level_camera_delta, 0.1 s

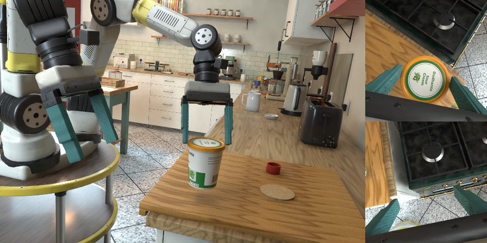R -144 182 536, 41 91 -11, -26 0 -96, 110. L 80 213 739, 6 90 -43, -99 1 -13, 97. Camera 393, 2 23 97, 100 -9 0

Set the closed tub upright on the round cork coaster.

R500500500500500500500 L551500517500492499487
